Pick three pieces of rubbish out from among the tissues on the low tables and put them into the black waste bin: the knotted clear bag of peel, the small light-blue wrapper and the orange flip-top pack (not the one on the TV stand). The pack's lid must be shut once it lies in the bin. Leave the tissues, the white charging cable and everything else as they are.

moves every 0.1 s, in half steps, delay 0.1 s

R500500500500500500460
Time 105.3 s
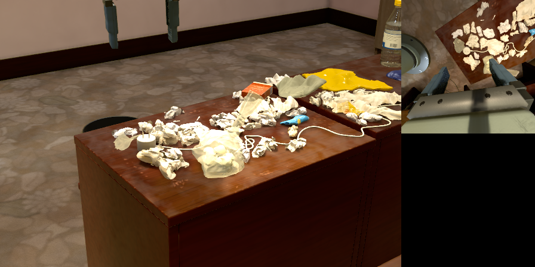C525 R472566487502600503595497530094e447504479

R502502498500504498460
R509504495503512496460
R515508492503520494500
R520510488505528491465
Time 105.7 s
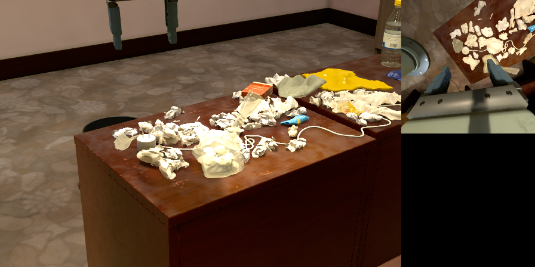C525 R474567486505600504598494519071e448505477

R522510489506532489500
R524510487506534489500
R526512487508536489500
R524512485510536489500
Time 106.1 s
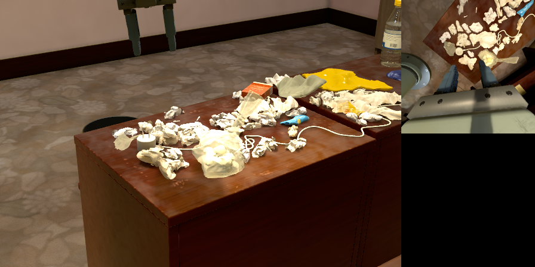C525 R479569484514599507599486497050e447507474

R522512485509534491500
R524512487509534491500
R526512487511534489500
R524510487511534489500
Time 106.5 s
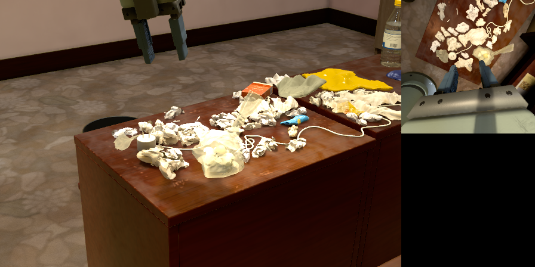C525 R484571481522597509594481471050e447510470

R524510485511532491500
R524512485511532491500
R524512487513532492500
R524512487515534490500
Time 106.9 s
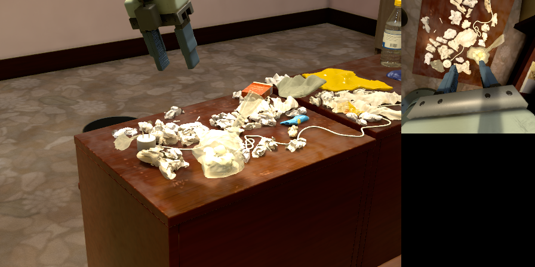C525 R489574478531594512583479448050e447514466

R524510487515532490500
R524510487515532492500
R524510485517532492500
R524512485517532492500
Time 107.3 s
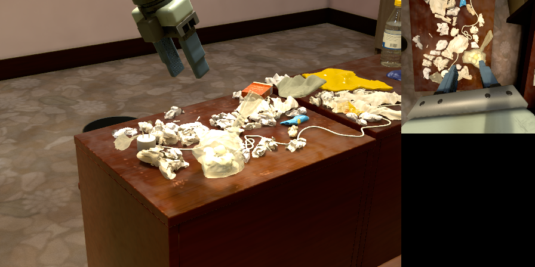C525 R494576475540591514567482428050e447518463

R522510487517530492500
R524510487519530492500
R524510487519530492500
R522510487519528494500
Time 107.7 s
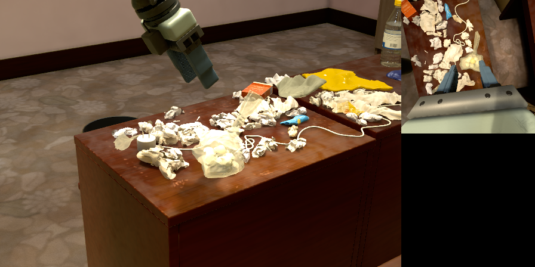C525 R499579472549586517546491412050e448522459

R517508490517524494500
R513506492513518496500
R509504495506510497500
hold
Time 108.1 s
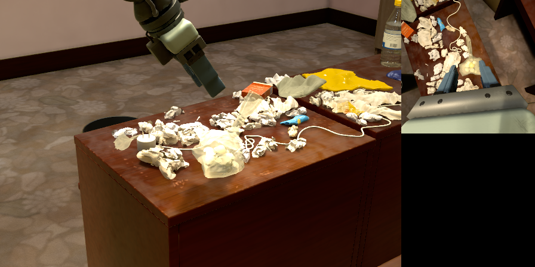C525 R502580471553583518535497407050e448525457

hold
R502502500
R516518502
R532534504500498500500
R543550508
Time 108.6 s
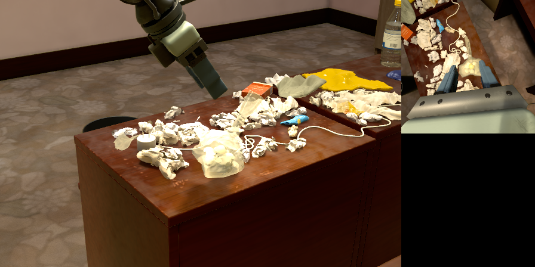C525 R504582471553583518536497407050e451528457

R547558508500498500500
R545556510500498500500
R537550509
R527544510
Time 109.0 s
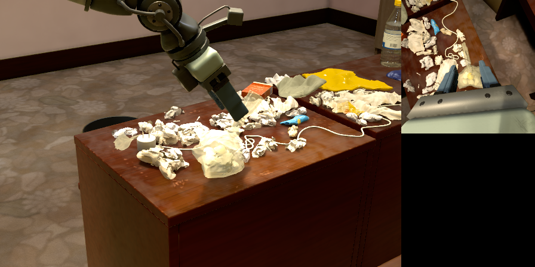C525 R514595473553583518537497407050e461538459

R523538507
R514520504
R506508503
hold
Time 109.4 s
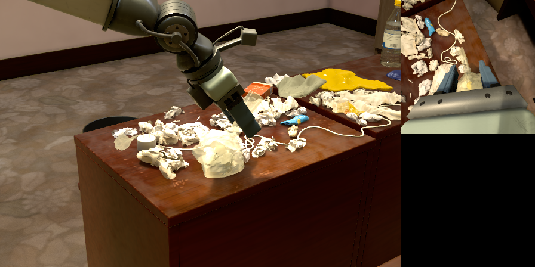C525 R518600474553583518537497407050e464543460

R500500500500500500497
hold
hold
hold
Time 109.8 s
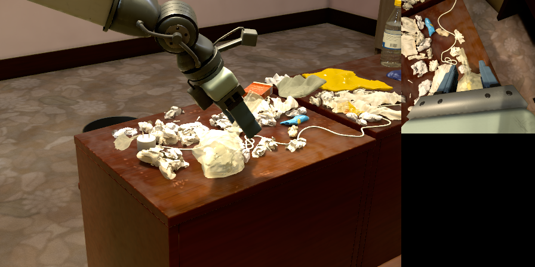C525 R518600474553583519537497407047e464543460

R500500500500500500497
hold
R500500500500500500497
hold
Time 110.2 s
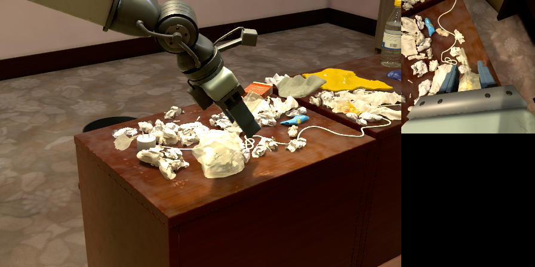C525 R518600474553583519537497407041e464543460

R500500500500500500497
hold
R500500500500500500497
hold
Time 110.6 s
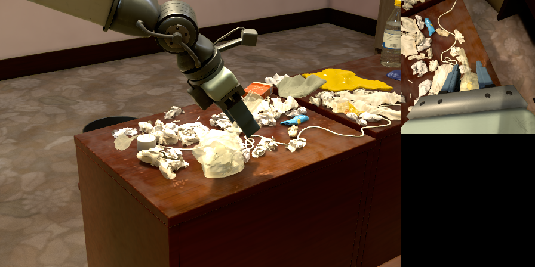C525 R518600474553583519537497407035e464543460

R500500500500500500497
hold
R500500500500500500497
hold
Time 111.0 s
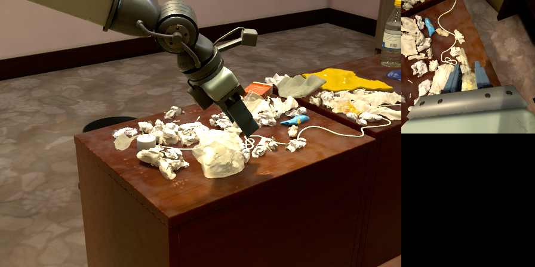C525 R518600474553583518537497407029e464543460

R500500500500500500497
hold
R500500500500500500497
hold
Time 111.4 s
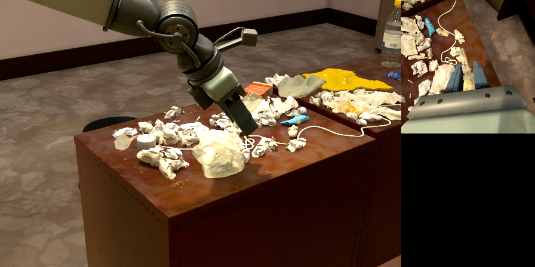C525 R518600474553583518537497407023e464543460

R500500500500500500497
hold
R500500500500500500497
hold
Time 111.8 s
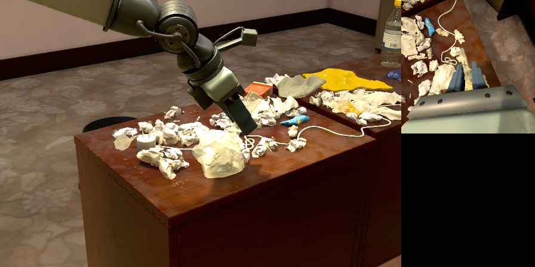C525 R518600474553583519537497407017e464543460

R498500500500500500497
hold
R500500500500500500497
hold
